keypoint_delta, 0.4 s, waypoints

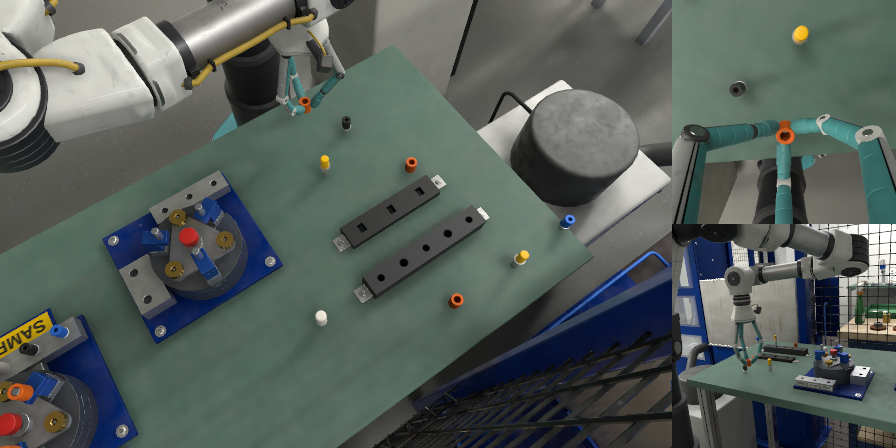R -56 664 522, 0 100 0, -100 0 2, 14, tips 0 -12 199, 12 7 199, -12 7 198. Base. Camera 742, -1 91 41, 100 1 0

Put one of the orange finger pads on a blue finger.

R417427375484500501512500499t500510497i487493495m513493495 B500500500
